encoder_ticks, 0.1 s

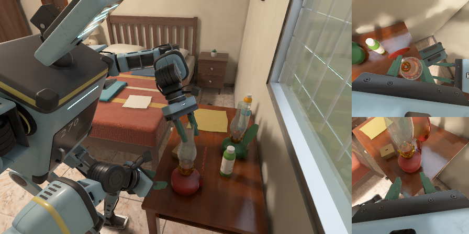R joints 105 59 -92 131 -121 40 25, 460 -115 145, 40 61 -69, 84 -55 1, 49. L joints 125 25 -87 106 -107 69 49, 546 -5 263, 45 -36 -82, -59 -80 3, 43. Torso joints 392. Base. Camera 619 -508 683, -20 80 -56, 97 24 0
3246,2724,1001,3540,666,2508,2329,49,3470,2336,1060,3257,834,2833,2607,43,392,0,0,2048

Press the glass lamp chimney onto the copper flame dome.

3246,2724,1001,3540,666,2508,2329,49,3454,2338,1051,3263,812,2823,2613,34,392,0,0,2048
